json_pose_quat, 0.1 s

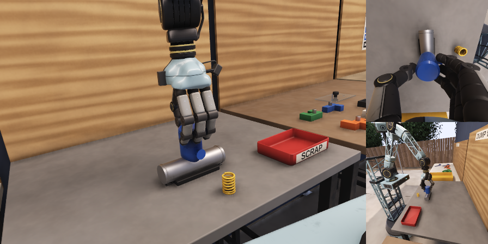R 588 -10 120, 0 0 -100, -100 -6 0, 52, tips 0 -37 177, 30 29 178, 0 38 179, -30 29 178. Camera 28 210 329, 90 -33 -30, -37 -93 -9
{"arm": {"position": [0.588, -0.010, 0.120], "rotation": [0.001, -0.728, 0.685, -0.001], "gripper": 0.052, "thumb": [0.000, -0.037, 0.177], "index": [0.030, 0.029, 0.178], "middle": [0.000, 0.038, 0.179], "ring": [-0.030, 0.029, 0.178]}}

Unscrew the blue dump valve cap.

{"arm": {"position": [0.587, -0.010, 0.115], "gripper": 0.055, "thumb": [0.000, -0.039, 0.175], "index": [0.030, 0.018, 0.178], "middle": [0.000, 0.039, 0.178], "ring": [-0.030, 0.018, 0.178]}}
